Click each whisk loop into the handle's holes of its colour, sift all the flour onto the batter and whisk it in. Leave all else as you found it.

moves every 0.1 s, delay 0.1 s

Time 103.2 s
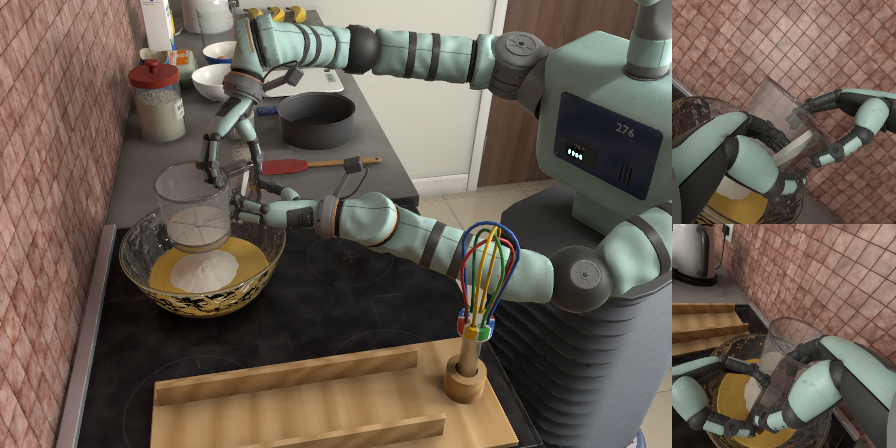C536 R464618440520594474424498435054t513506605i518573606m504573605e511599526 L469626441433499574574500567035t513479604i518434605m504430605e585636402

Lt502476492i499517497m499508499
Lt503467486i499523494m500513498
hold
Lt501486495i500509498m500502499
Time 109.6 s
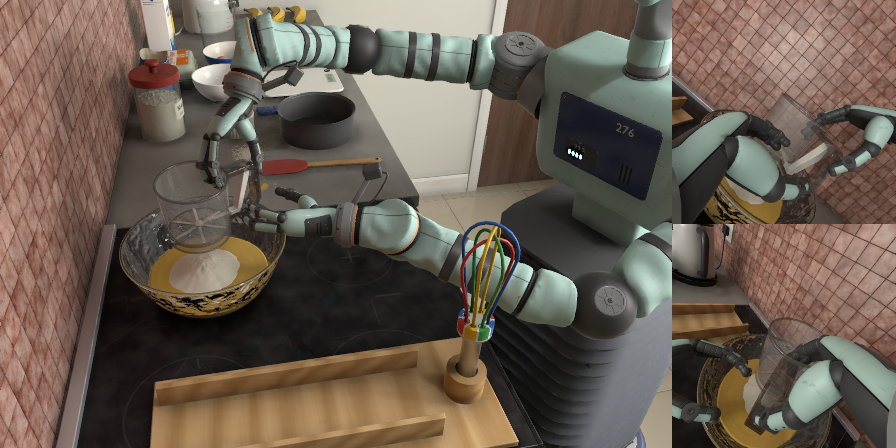C536 R464617440520594474424498435054t513506604i517573606m503573605e511599526 L477624433431502572572501569047t513487604i518431605m504423605e591639391

R532492505496491504500 L543448484489486499500m500503500
R545496509494483506500 L547444482489486499500t500502500m500504500
R554501510495476507500 L548445477491488498500e508481477
R558506510498471506500 L548447473493490497500e509476475
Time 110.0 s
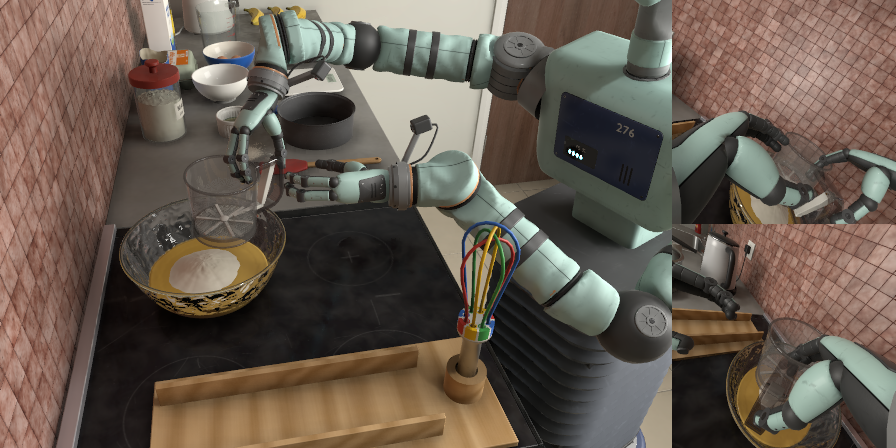C536 R476616442518594472434490425054t513506604i517573606m503573605e513601536 L494605425419513557558511581053t513493604i518428605m503426605e597635380

R558510508500468503500e503516512 L549450468494491496500e511475475
R558512507503467499500 L550453464495493495500e515473474
R556518506505470497500 L550457462496495493500e521471472
R552526505506473494500 L551460459497497493500e527469471
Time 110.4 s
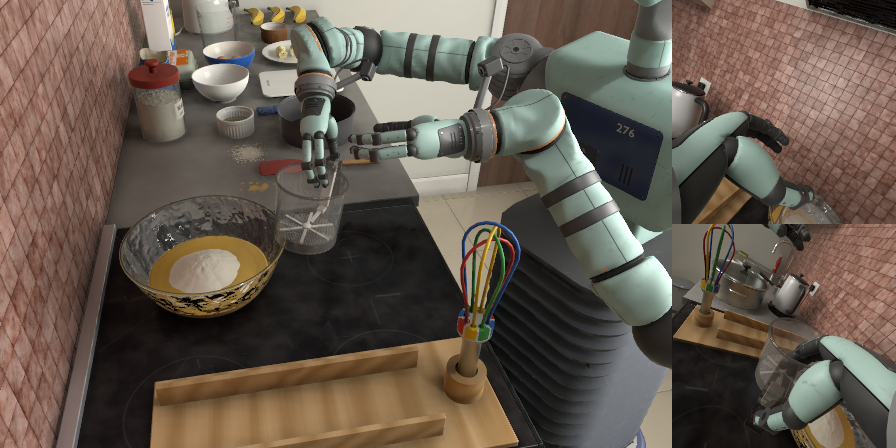C536 R501620446524595481474488404054t513506604i517573606m503573605e514606543 L514585411413523544548515587053t513493604i518428605m503428605e602625369

R542534504506480493500 L551463457498498492500
R528542502505488494500 L551466454499500491500
R516539501504495496500 L551469452500502490500
R508529500 L550473450501504489500
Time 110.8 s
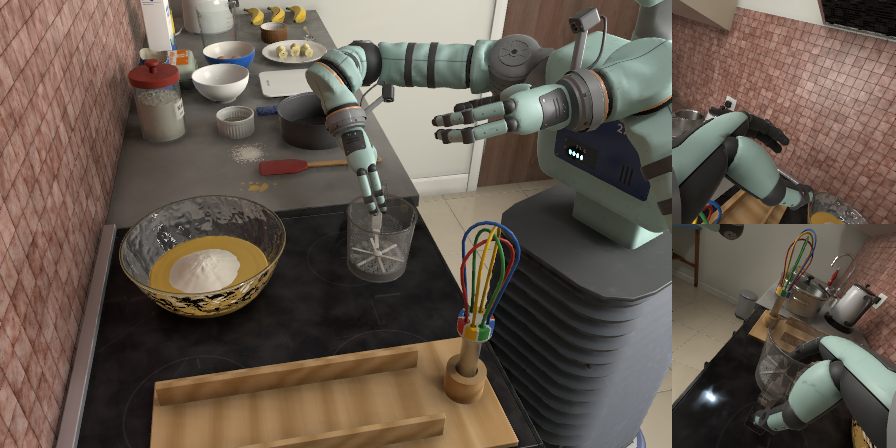C536 R519635448535594497502496400054t513506604i517573606m503573605e514614542 L536570392415535541547512587053t513493604i518428605m503428605e617612356

R504519500 L549476449501506488500e546482485
R502513501 L547480449502507488500e538486491
R501507501t502517499i501491500 L539486457501507489500e529486495
L527492469500505490500e518487498
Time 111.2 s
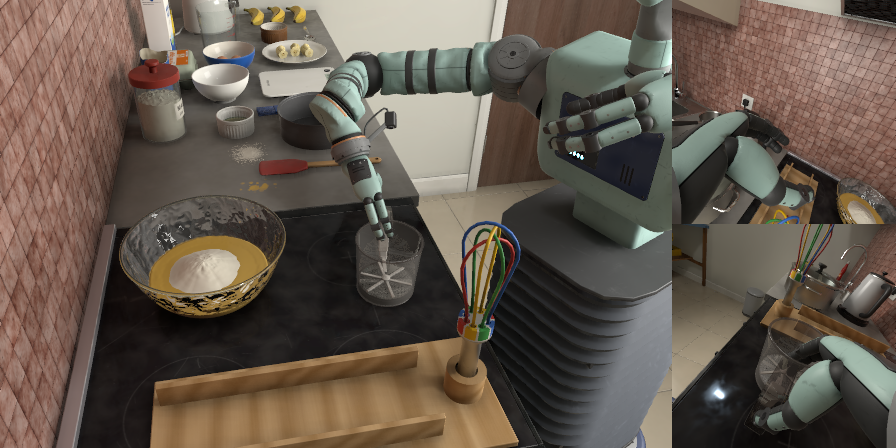C536 R521646448536593500503498400054t513506604i517573606m503573605e515619542 L557561369426548548555502583053t513493604i518428605m503428605e637603348

L515495483500503493500e511492499
L506497494
R500499501
hold
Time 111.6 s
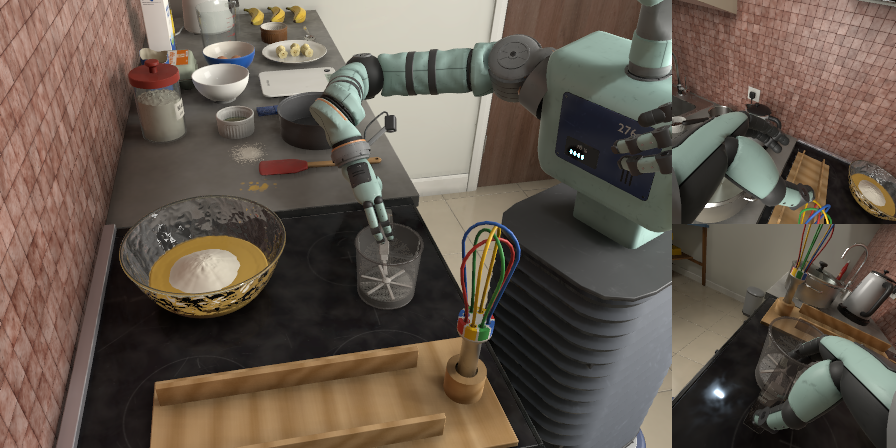C536 R521647448536593500503498400054t513506605i518573606m503573605e515620542 L565559360434554552560495580053t513493604i518428605m503428605e644600348

hold
hold
hold
L500499502
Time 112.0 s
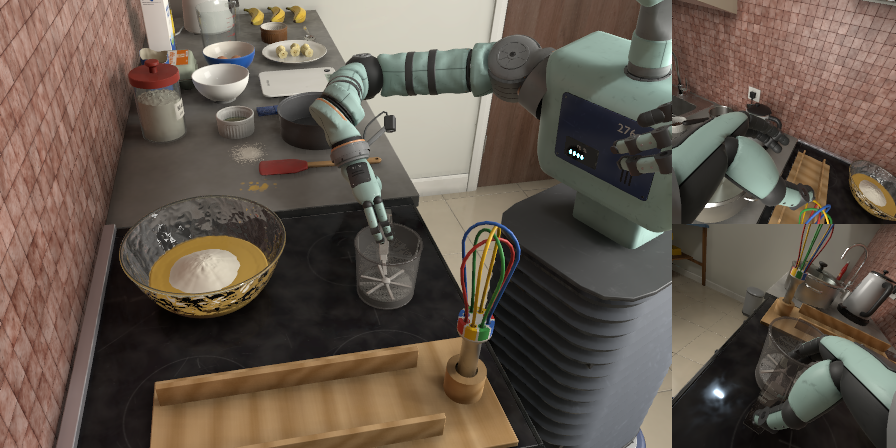C536 R521647448536593500503498400054t513506605i518573606m503573605e515620542 L565559360434555552559496580053t513493604i518428605m503428605e644599348

hold
hold
L501499502
hold
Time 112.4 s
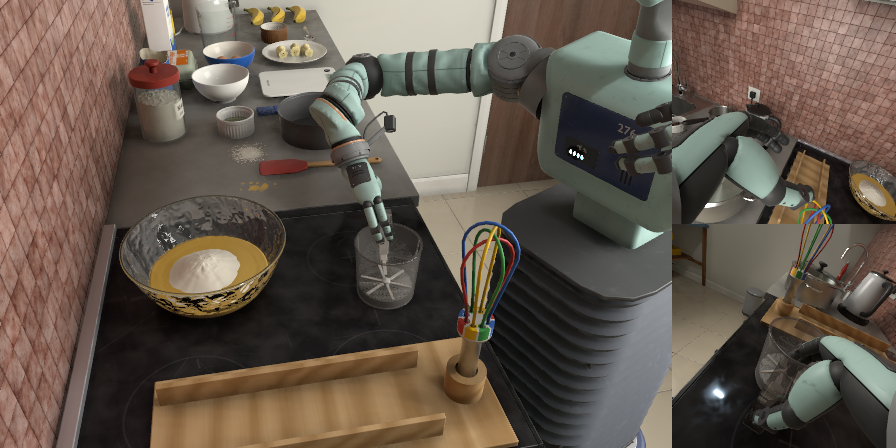C536 R521647448536593500503498400054t513506605i518573606m503573605e515620542 L565559360434555552559496580053t513493604i518428605m503428605e644599348

Rt500513499i500493500m500495500
Rt500504500i500498500m500498500
R501499502500500499500t500499500i500501500m500501500
Rt500499500i500501500m500501500
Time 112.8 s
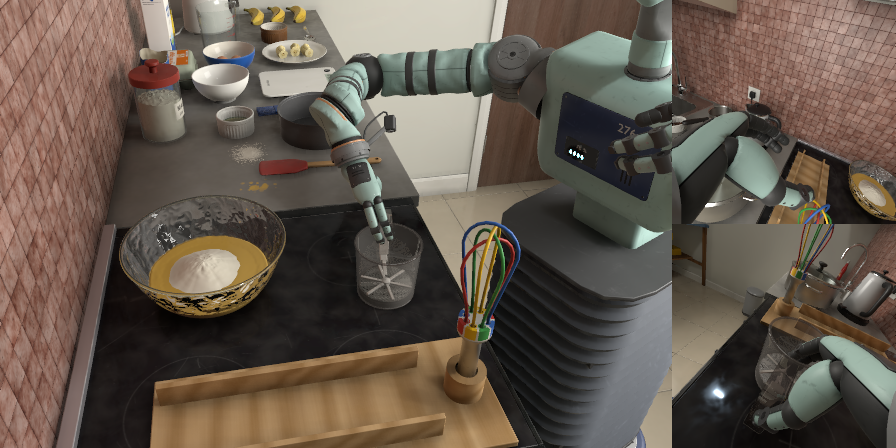C536 R521647448536593500503498400055t513506605i518573606m503574605e515620542 L565559361434554552559496580053t513493604i518428605m503428605e644599348

Rt500499500i500502500m500502500
R500498500t500498500i500503500m500503500
Rt500493500i500506500m500505500
Rt500492500i500507500m500507500
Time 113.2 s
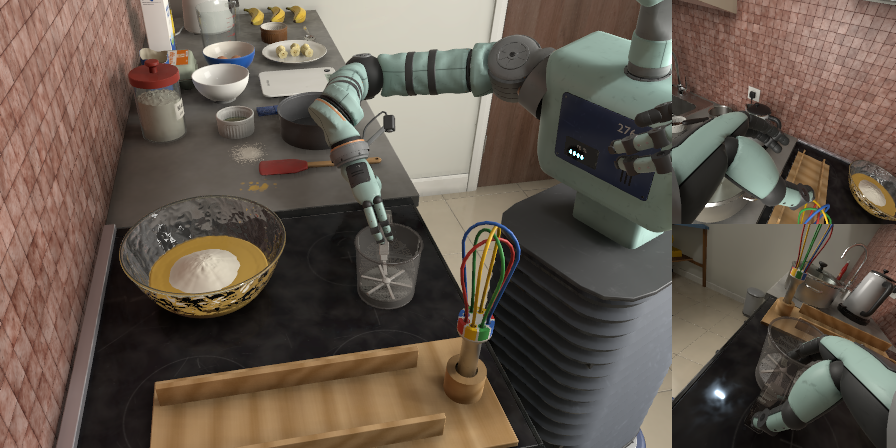C536 R521647448537593500503498400059t513504605i518576606m503576605e515620542 L565559361434554552559496580053t513493604i518428605m503428605e644599348

R501499501i500504500m500505500
hold
R500497501
R496487501
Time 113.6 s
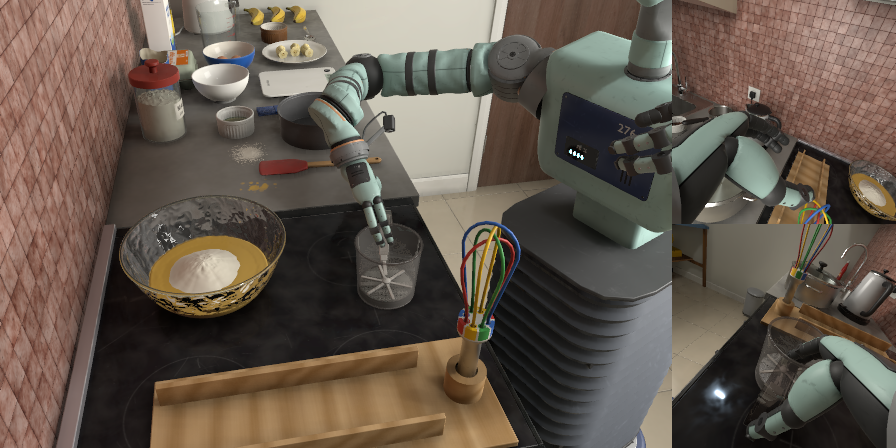C536 R521647448537593500503498400073t513496605i518582606m503582605e515620542 L565559361434554552559496580053t513493604i518428605m503428605e644599348

R492476501t500503500i500499499m500498500
R490470501i500501500m500499500
R489468499499500499500t500507501i500497500m500497500
R492473491497503492500t499502500m500497500
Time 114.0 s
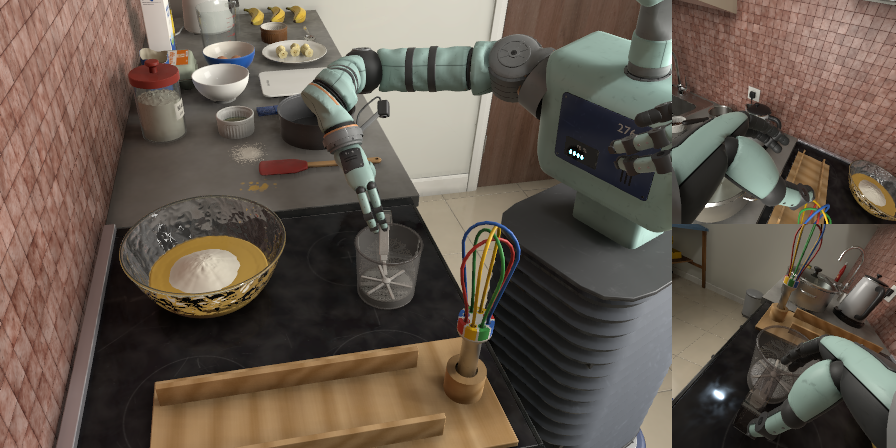C536 R517638448537593500503498400071t513498605i518582606m503581605e514615541 L565559361434554552559496580053t513493604i518428605m503428605e644599348

R496480479496506483500t499504500m500498500
R500486463494509476500t500499499i500501499m500499500
R505490448494512473500t500502500i500499500m500498500
R511493441494515473500t500498500m500499500
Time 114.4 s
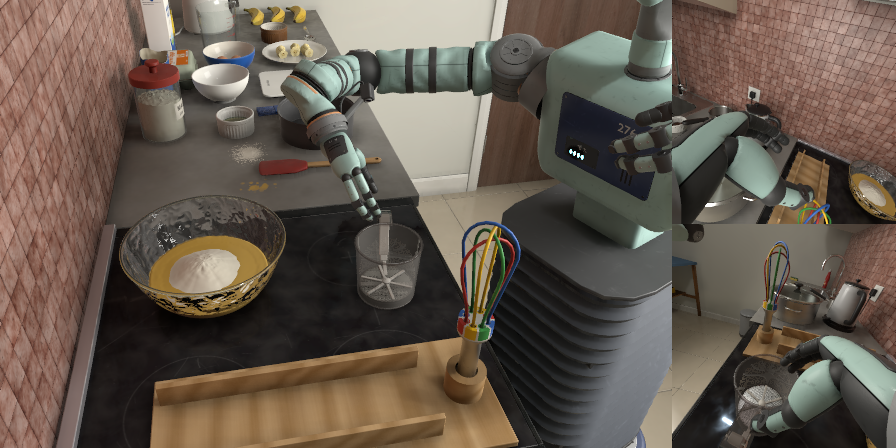C536 R516629439557582491494493400064t513502605i518579606m503579605e513616533 L565559361434555552559496580053t513493604i518428605m503428605e644599348

R515496439495518474500t500499500i500499500
R518499440495520476500
R521500442495522478500
R522502446495523481500
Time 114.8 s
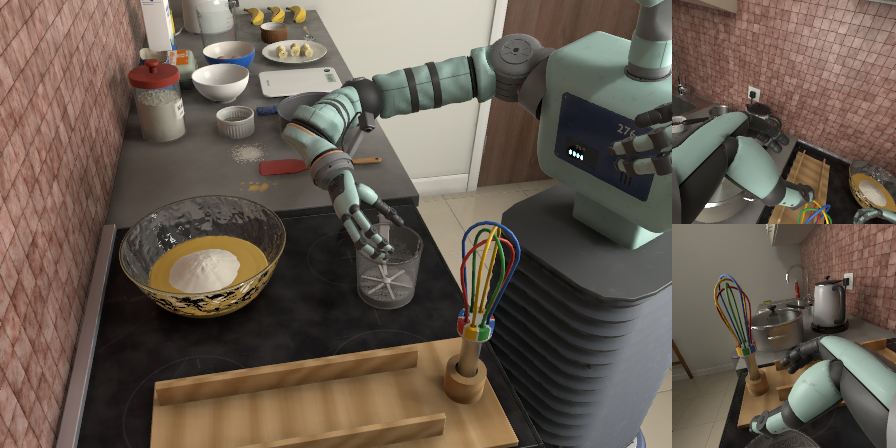C536 R521627411579553469467493406064t513501605i518578606m503578605e513623516 L565559360434555552559495580053t513493604i518428605m503428605e644599348

R523503453495523484500
R520503468495517488500
R516502482496511492500e500491491
R509501493498506496500e499491495
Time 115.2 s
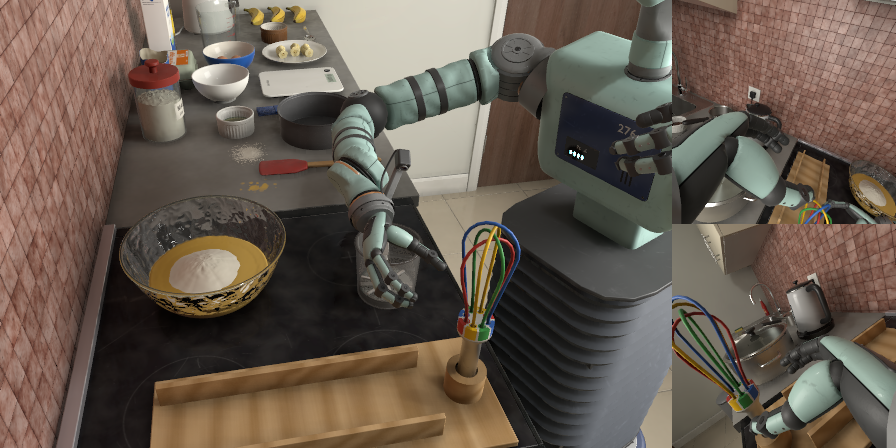C536 R530627390576531443440500420065t513501605i518578605m503578605e515625507 L565559360434554552559496580053t513493604i518428605m503428605e644599348

Re500497498
hold
hold
hold
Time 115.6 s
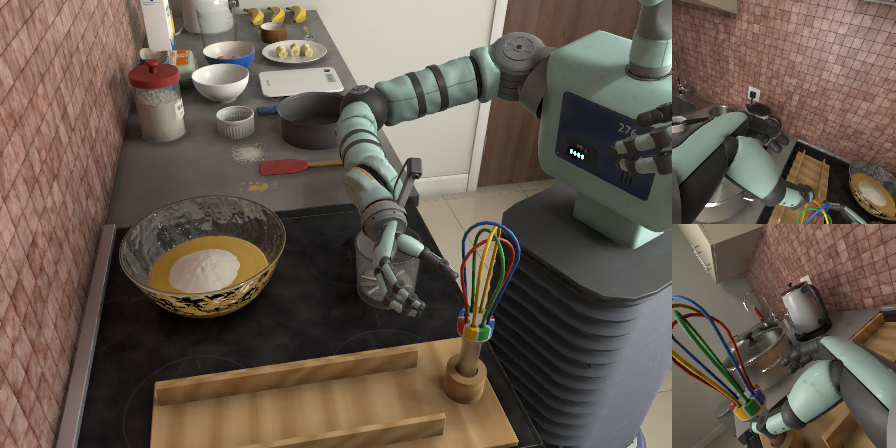C536 R532628388574527438436500423065t513501605i518578605m503578605e514622506 L565559361434554552559496580053t513493604i518428605m503428605e644599348

R502498501
R506500498t500502500i500499500m500499500
R512503492t500510500i500494500m500496500
R517505488t500502500i500498500m500499500
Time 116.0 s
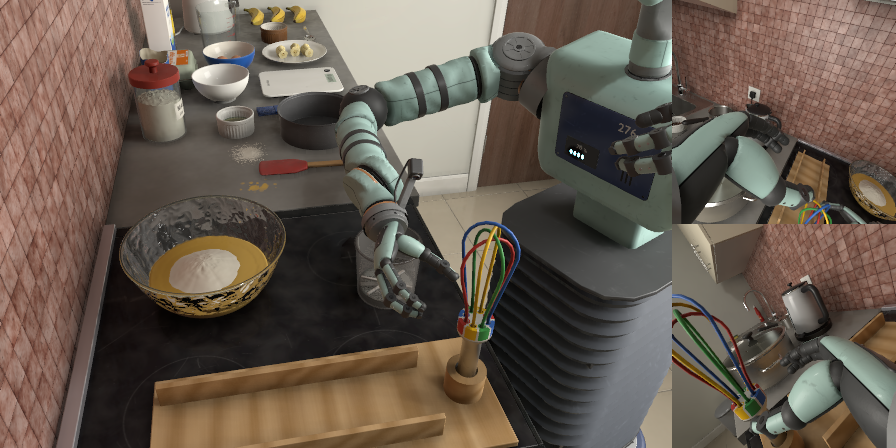C536 R533628387574527438436500423064t513501605i518578605m503578605e514622506 L565559361434554552559496580053t513493604i518428605m503428605e644599348

R520506485t500511500i500492500m500495500
R520507485t500497500i500501500m500500501
R518506487m500501500
R513503492t500502500i500496500m500495500
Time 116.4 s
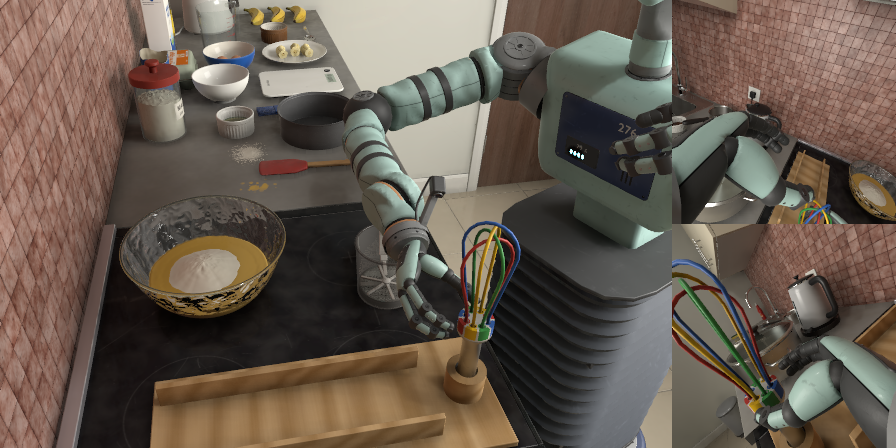C536 R540632380574527438436500423051t513509605i518572606m503574605e516622499 L565559360434554552559496580053t513493604i518428605m503428605e644599348

R506500498t500510500i500489500m500489500
R502499501i500489500m500488500
Rt500510500i500493500m500489500
Rt500498500i500494500m500499500
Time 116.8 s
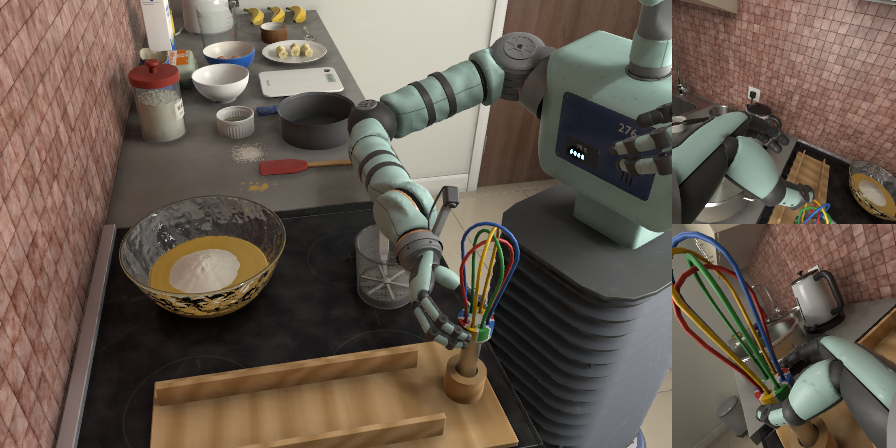C536 R543633378574527438436500423040t513513605i518565606m503566606e518625496 L565559360434554552559496580053t513493604i518428605m503428605e644599348

Rt500507499i500495499m500498499
Rt501517497i499490498m500495498
Rt502526493i499487496m500492497
R501492502
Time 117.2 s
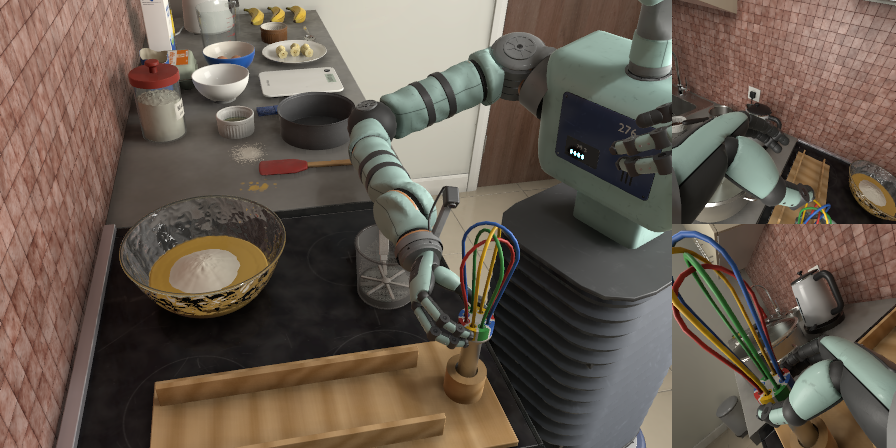C536 R543633378574527438436500423037t513513605i518561605m503564605e518625496 L565559360434554552559496580053t513493604i518428605m503428605e644599348

R501480503t502526493i500483496m500489498
R501469502
R502464502e495476498 L501498502
R500463503498501505500e496476499
